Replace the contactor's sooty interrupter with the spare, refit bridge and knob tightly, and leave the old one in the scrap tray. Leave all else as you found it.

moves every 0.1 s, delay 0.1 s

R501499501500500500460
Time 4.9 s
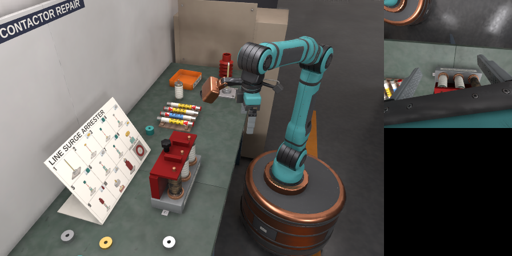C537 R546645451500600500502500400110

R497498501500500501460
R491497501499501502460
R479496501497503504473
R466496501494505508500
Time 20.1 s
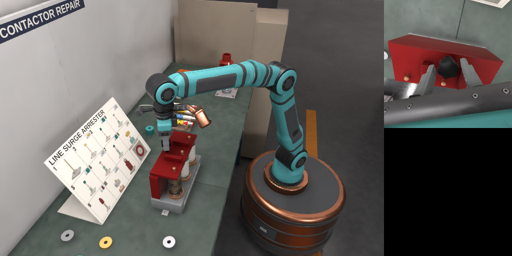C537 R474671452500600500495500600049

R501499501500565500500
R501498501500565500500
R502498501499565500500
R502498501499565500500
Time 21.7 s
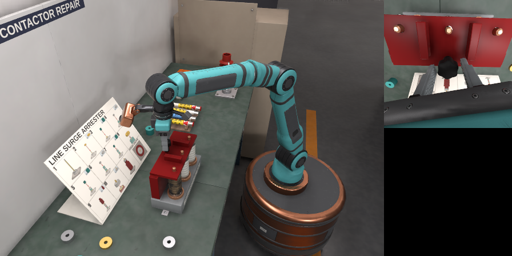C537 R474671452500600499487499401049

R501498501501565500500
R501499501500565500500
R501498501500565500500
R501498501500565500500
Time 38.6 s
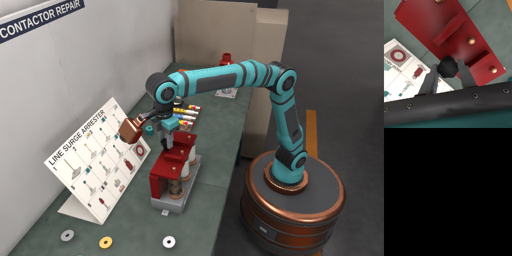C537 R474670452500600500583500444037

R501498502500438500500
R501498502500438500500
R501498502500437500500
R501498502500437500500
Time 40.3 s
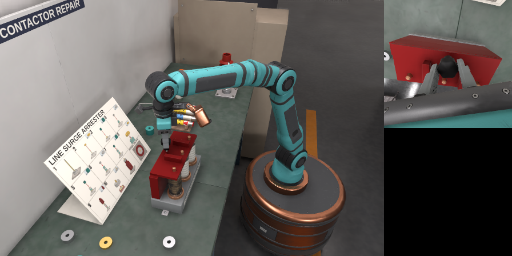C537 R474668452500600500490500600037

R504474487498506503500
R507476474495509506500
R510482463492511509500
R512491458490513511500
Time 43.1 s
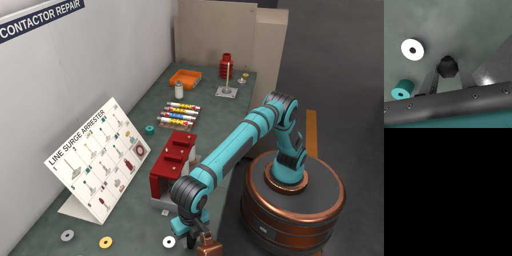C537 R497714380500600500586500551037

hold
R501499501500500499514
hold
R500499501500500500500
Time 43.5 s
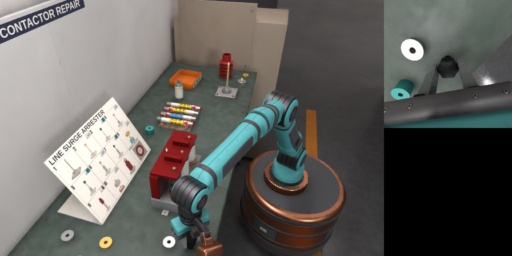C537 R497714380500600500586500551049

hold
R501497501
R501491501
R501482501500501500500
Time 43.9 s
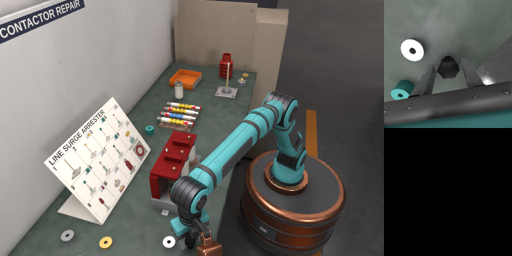C537 R497713380500600500586500551051

R500470503499507502500
R499460507498515504490
R499456513494523506500
R497457518491529508500
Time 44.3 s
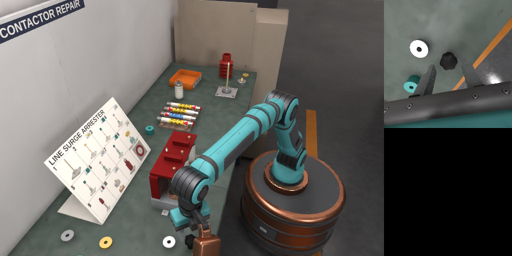C537 R497703381497600498591503541041

R496461521487532509500
R496464522485532508500
R497467523484532506500
R497469523484532504500
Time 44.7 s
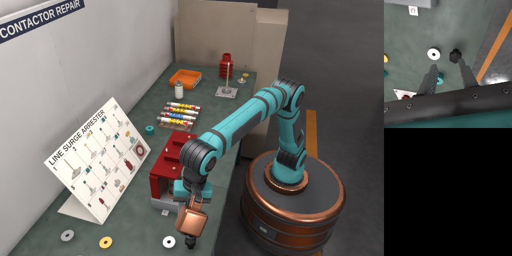C537 R495690388485598486599516500041

R497471524484532501500
R497471525485532499500
R497471526486532496500
R498472527488533494500
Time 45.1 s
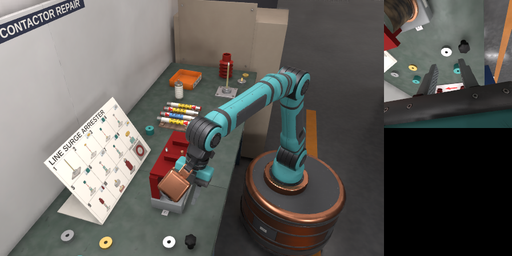C537 R493679397476594475590512458041

R498473529491534493500
R498474530495534492500
R498475531498534492500
R497476533501535492500
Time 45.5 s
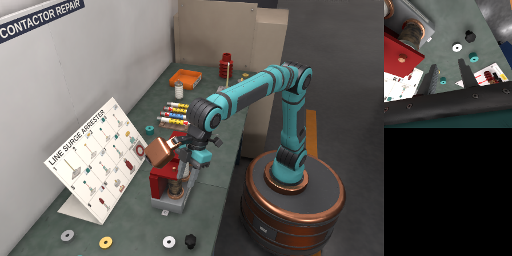C537 R492670407474594476564498423041

R496476536503535494500
R495477538504536496500
R493481541505536499500
R491485543506535501500
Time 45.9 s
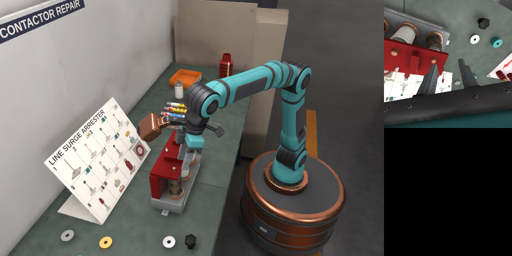C537 R490661422473596493518497402041

R487494543505533503500
R485504540503530504500
R487511530501523504500
R491512518500515503500
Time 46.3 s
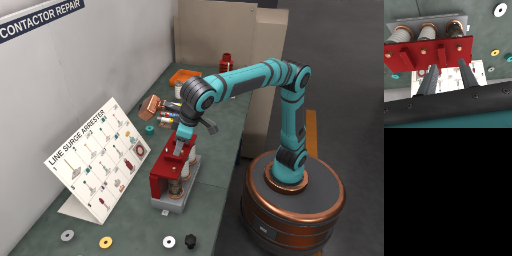C537 R485661435470595506482501402041

R495508508500508502500
hold
hold
hold
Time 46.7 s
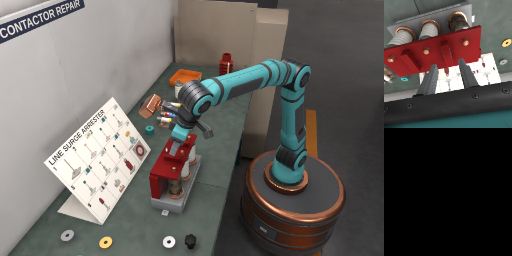C537 R483664438469595509472500404041

R500504502500500501496
R497511502
R494521503
R491527504
R492526504
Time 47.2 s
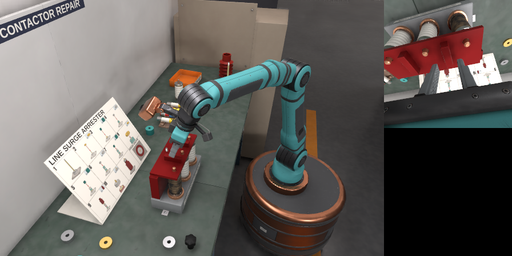C537 R481670438468594509472500404037

R494519503
R498509502
hold
hold
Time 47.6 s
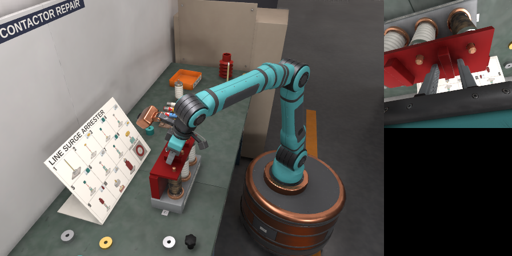C537 R479677439468594509472500404037

R501498501499500500464
hold
hold
hold
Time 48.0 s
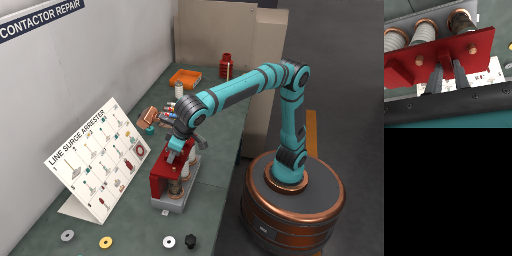C537 R479677439468594509472500404016

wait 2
R501492501
R501485501
R501475502
R503470503
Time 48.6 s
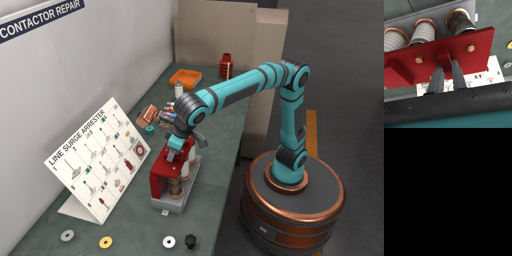C537 R479674439468594508472499404016

R507466506
R515467512
R527472522
R538481531
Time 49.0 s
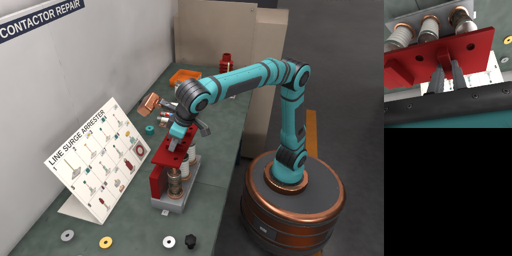C537 R482663441468594508472499404016

R545491538501500500500
R548498542
R549505544
R548509544
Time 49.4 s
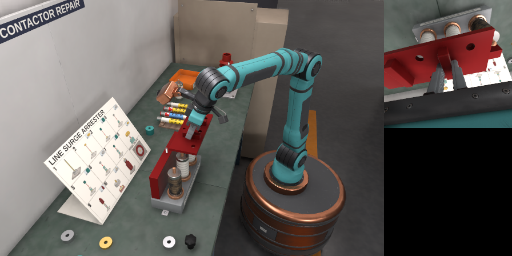C537 R498661455468594508472499404016

R547513544
R545516545
R541521546
R538525547
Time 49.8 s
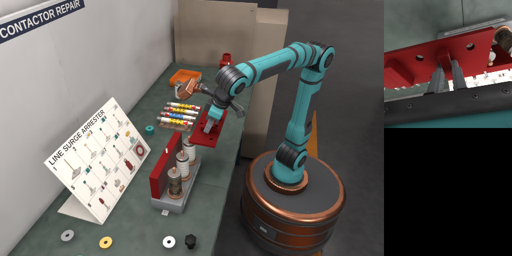C537 R514667471468594508472499404016

R532530547
R526535546
R518540546
R512543544
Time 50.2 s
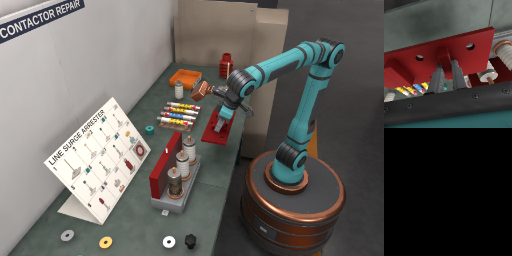C537 R526682490468594508472499404016

R508545543501500500500
R506547541
R506549537
R505549532
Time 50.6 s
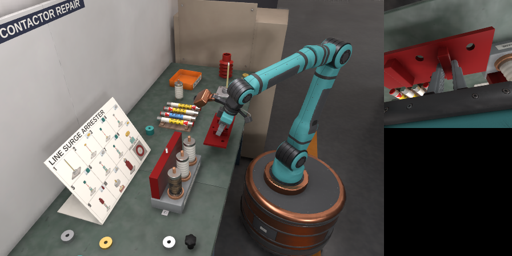C537 R528700505468594508473498404016

R504542522
R503533512
R502523504
R501515501
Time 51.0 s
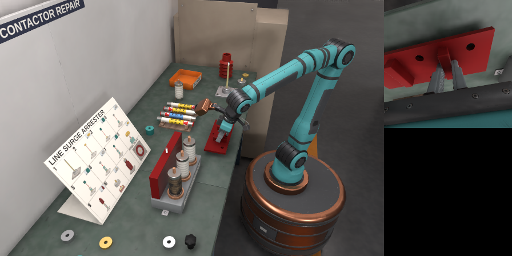C537 R529714510468594508473499404016

R501506501
R501501501
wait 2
R501499500
R500500500500500500516
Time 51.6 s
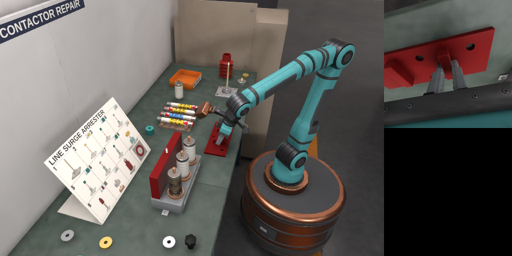C537 R529717511468594509472500404016

hold
hold
hold
R502497500
R504492500
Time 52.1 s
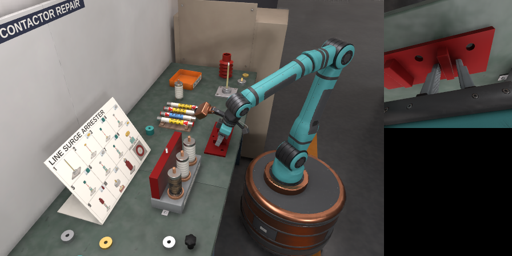C537 R528717510469595509472500404032

R506484499
R508474496499499500500
R508465490498499500540
R503459478495498500500
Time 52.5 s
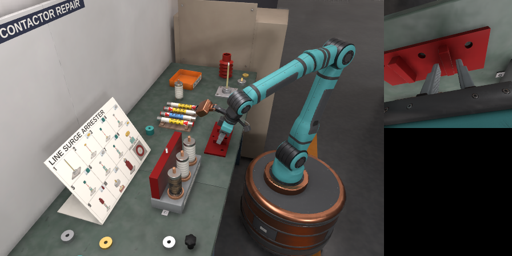C537 R530710510468595508473499404032

R496456466492497499500
R489458456489495498500
R484461450487494497500
R481465446487494497500
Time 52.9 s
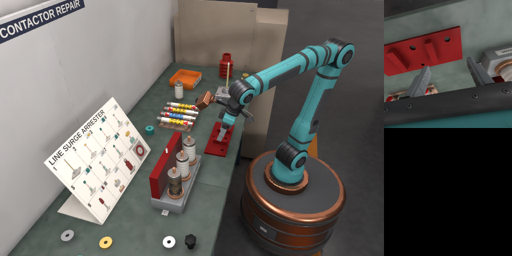C537 R528695497470595497477490403072

R479467445488495498500
R478469445492495499500
R477470446495495500500
R476471446497495501500
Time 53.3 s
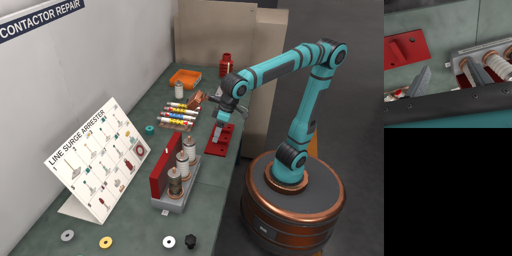C537 R521683477473595483483478404072

R475472446498496501500
R475472447499496501500
R475473447500497502500
R474474448504497503500
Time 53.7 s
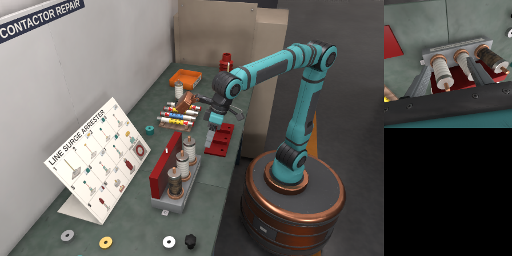C537 R512675459473594481488477403072

R473476449509498504500
R469481450513499506500
R467488452514499507500
R467499458513500506500
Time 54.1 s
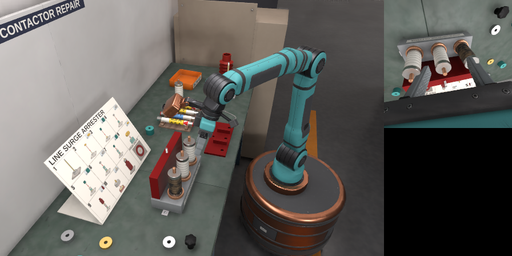C537 R502666440469595489492486401072

R470509466510500504500
R477514479506500503500
R485514490
R493508498
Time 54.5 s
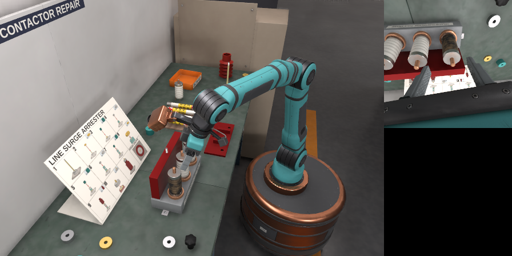C537 R491668426464593502492499400072

hold
hold
hold
R499505501500499500496
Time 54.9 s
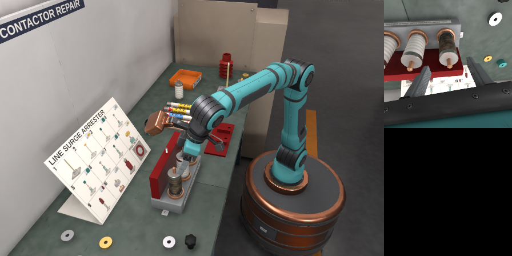C537 R489671426463593502493500400072

R496513501
R491524501500500500500
R488532502
R486538502
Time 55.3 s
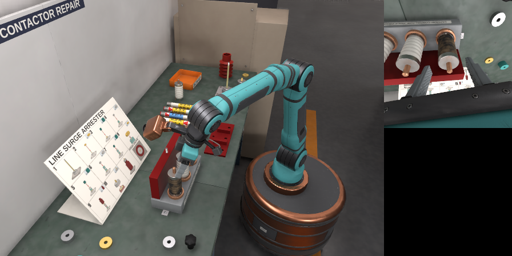C537 R486679426463593502493500400068

R486538502
R488531502
R491521502
R496510502
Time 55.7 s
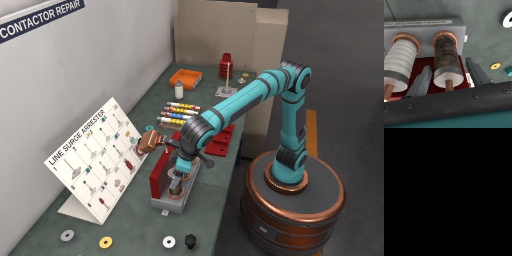C537 R481691426464593502493500400068

R499503501
hold
R501499501500500500460
R501498501500500500460
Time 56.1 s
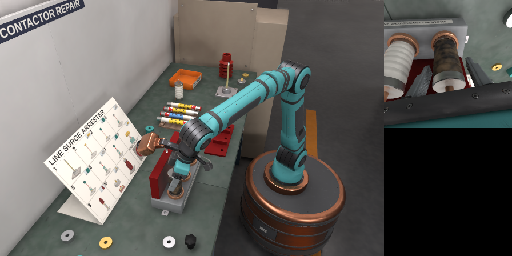C537 R480692426463593502493500400068

R501498501500500500460
R501498501500500500460
R501498501500500500490
R501498501500500500490
R501498501500500500490
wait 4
R501491501
R501484501
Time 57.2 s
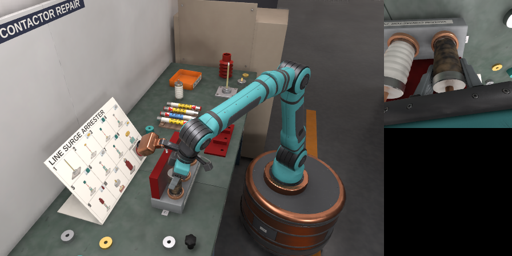C537 R480692426464593503493500400048

R501472502
R502462503
R502448506500501500500
R503438510500502500500
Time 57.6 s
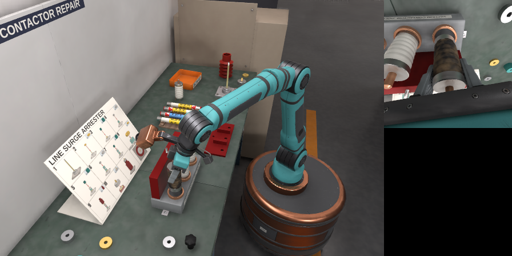C537 R480683426464593503493500400048

R504434520500503501500
R505438530500503501500
R506447543499503500500
R506458554499503500500
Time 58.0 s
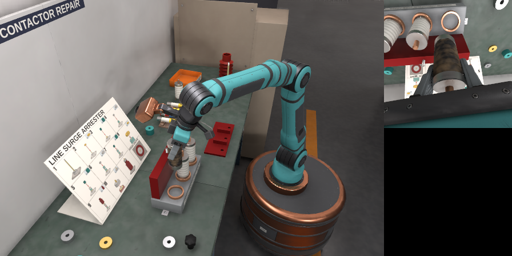C537 R481661434463593504490500401048

R507472563500503500500
R508483567501503500500
R508493569501503500500
R507499570500503500500
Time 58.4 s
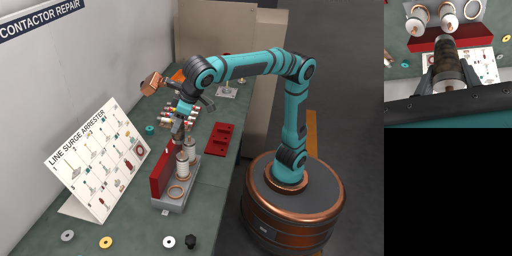C537 R484652460464593505485500401048

R507503570500503500500
R506505570500504500500
R506507570500504500500
R505507570500504500500
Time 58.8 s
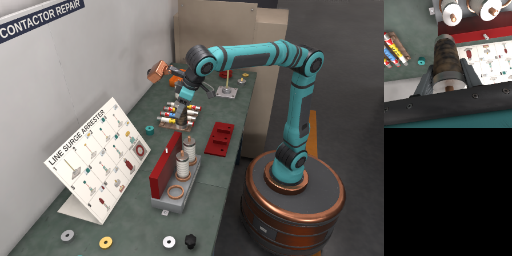C537 R485654485464593506481499402048

R505507570501503500500
R504507570501503500500
R504507570501504500500
R503506570500504500500
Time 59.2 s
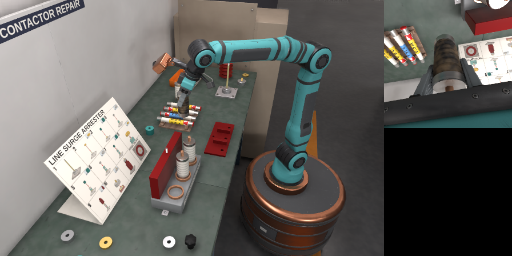C537 R487658511465593508477500403048

R503506570500504500500
R502506570500504500500
R502506570501504500500
R501506570501504500500
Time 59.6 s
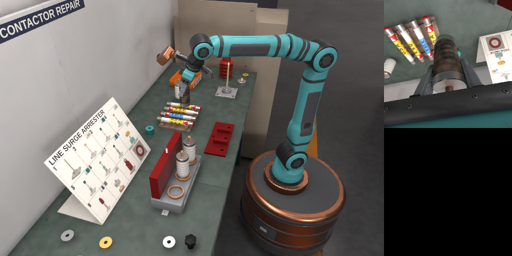C537 R487660533466593509473499404048

R502506570501504500500
R501506570501504501500
R501506570501504500500
R501505569500504500500
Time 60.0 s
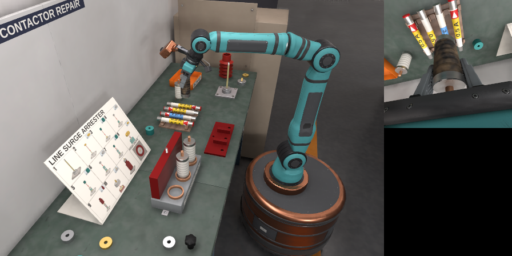C537 R487664561466593511468500405048

R501505570500504500500
R501506570501504500500
R501506570501504500500
R500506569501503500500
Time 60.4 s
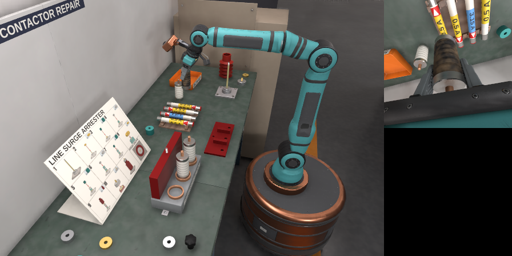C537 R488666584467593512464499407048

R500505569501503501500
R500505570501503501500
R501506570501504500500
R501506570501504500500
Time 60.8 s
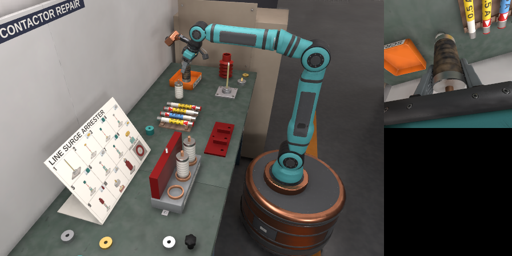C537 R487669609467593514460499408048

R501507569501504500500
R501508569
R501510568500503500500
R501512568500503500500
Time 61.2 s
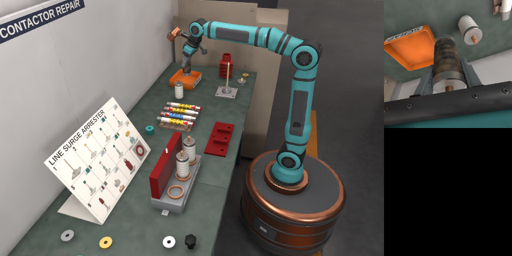C537 R488672635467593515456500410048

R500516567501503500500
R500520564501503500500
R500526555
R501529544501502501500
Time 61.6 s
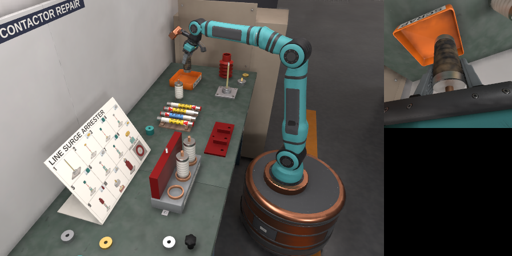C537 R488680659468593517453500412048

R501526527
R501520513501501500500
R500511503
R500504500
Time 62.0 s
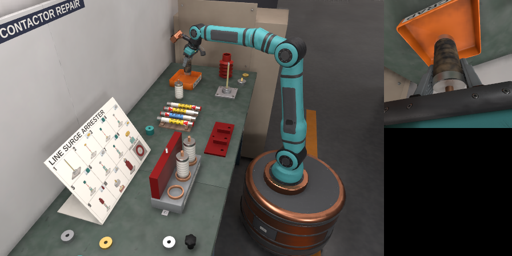C537 R488689669468593518452500412048

hold
hold
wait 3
R501497497
hold
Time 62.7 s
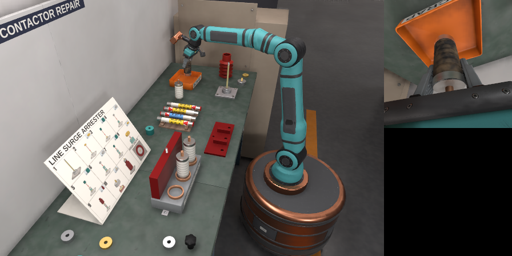C537 R487690669468593518452500412048

hold
hold
hold
R501503499
R501509499
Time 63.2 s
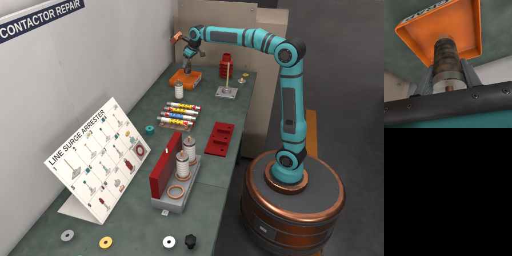C537 R487691668468593518452500412048

R501516499
R501519499
R501520499
R501519499
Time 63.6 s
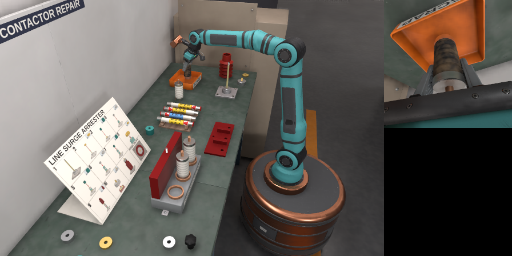C537 R487697669468593518452500412048

R501518498
R501515498
R501508499
hold
